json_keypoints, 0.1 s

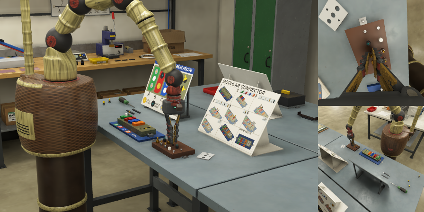R 241 -565 59, -1 0 -100, -89 46 1, 9. Base. Camera -1179 -1857 725, 69 67 -26, 70 -72 0
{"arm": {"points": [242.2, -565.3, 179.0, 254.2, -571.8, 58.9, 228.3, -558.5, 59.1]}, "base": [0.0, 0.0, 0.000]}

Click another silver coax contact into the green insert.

{"arm": {"points": [242.7, -561.8, 209.0, 251.3, -565.6, 89.0, 233.4, -555.9, 89.1]}}
